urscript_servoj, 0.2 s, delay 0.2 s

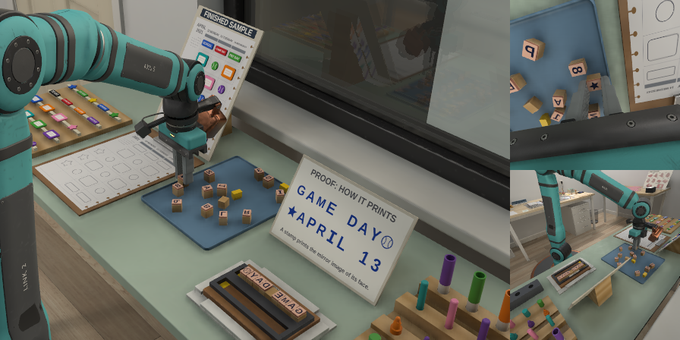R joints -11 4 116 0 60 29, 634 110 772, 0 0 -100, 30 95 0, 19. Camera -314 -647 1536, 72 44 -53, 53 -85 2
servoj([-0.1897, 0.0612, 2.0282, -0.0013, 1.0480, 0.4981])
rq_move(212)

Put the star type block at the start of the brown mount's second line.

servoj([-0.1750, 0.0219, 1.9991, -0.0011, 1.1152, 0.4440])
rq_move(255)
